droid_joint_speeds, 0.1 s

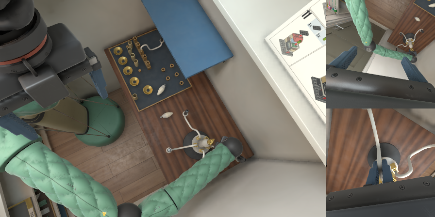R joints 73 46 -87 73 78 -76 -120, 923 -418 224, 4 -2 -100, -52 -85 0, 10. L joints 124 2 -72 91 126 -89 43, 464 -317 933, -6 -28 -96, 83 51 -20, 110. Torso joints 921. Base. Camera 601 -400 1215, 5 24 -97, 99 -11 2

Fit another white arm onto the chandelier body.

[0.00, 0.00, 0.00, 0.00, 0.00, 0.00, 0.00, 1.00, 0.00, 0.00, 0.00, 0.00, 0.00, 0.00, 0.00, 0.00, 0.000, 0.000, 0.000, 0.00]
